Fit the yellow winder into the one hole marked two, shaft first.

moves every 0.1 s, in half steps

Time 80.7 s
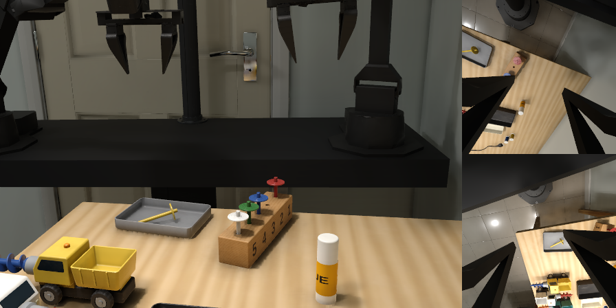C517 R465531470499600501600501494066 L539524442501600501600499494066

R497476501496500495500 L500488500496500502500
R488466509497500494500 L485496498496492502500
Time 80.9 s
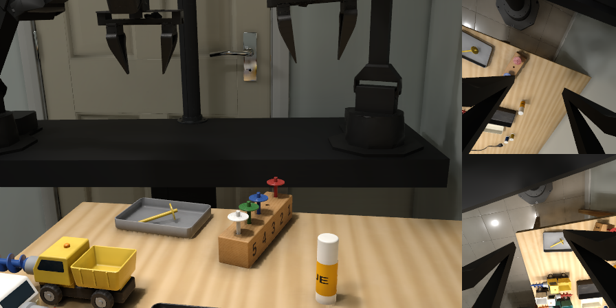C517 R465531470499600501600501494066 L539524442501600501600499494066

R468452523494500490500 L462512494496482502494
R443440541 L430530489497462505500
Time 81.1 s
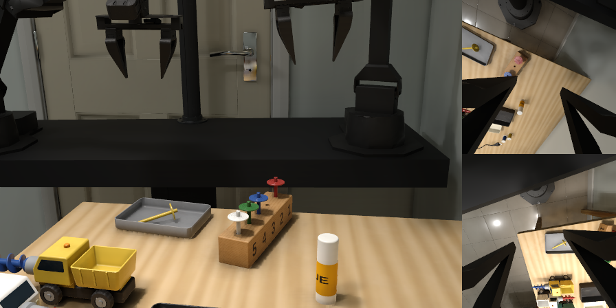C517 R463532471497600501600503494066 L536525442501600501600499500060

R421432555 L404548485499442506495
R410442563 L386558484499420506500
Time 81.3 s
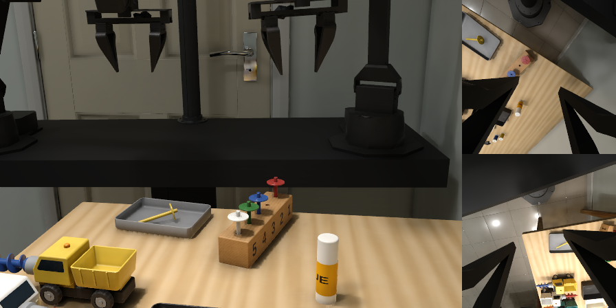C517 R459530474499600501600501494066 L532528441500600501599500512055

R409458560 L373564483500404507494
R418468552 L369566485500394507500
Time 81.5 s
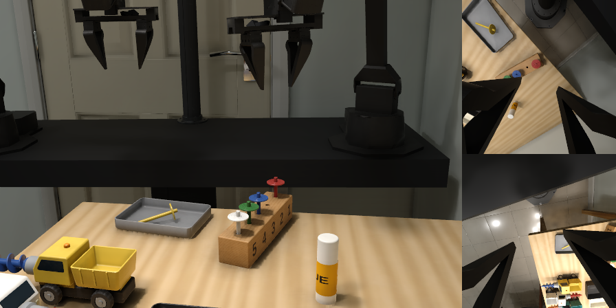C517 R452529478499600500600501494066 L523534440499600501593500537049

R433472542 L373566488500388507495
R451472532 L375564487500386507500
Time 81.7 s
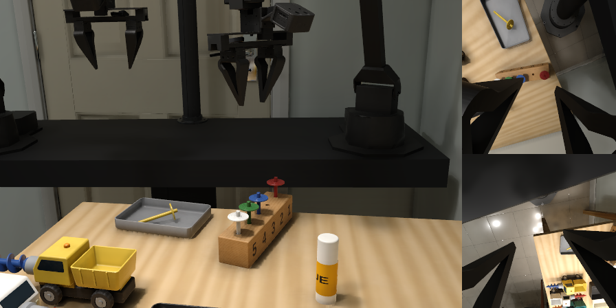C517 R446529482500600500600500494066 L511541439497600502571501570044

L376560485499384509494
L373562483499384509500
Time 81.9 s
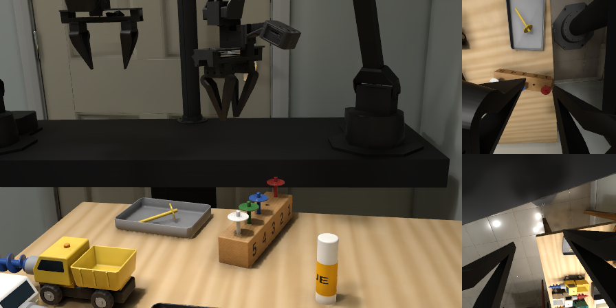C517 R444530483500600500600500494066 L502547438496600501544501590038

L370564481498384508495
L370570481499392506500
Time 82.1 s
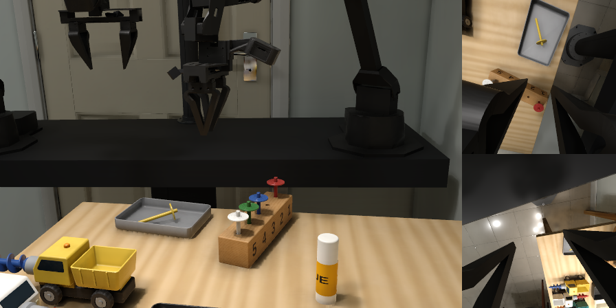C517 R443530484500600500600500494066 L493553437495600500513501599033

L373574483499404506500
L387574487499426506500
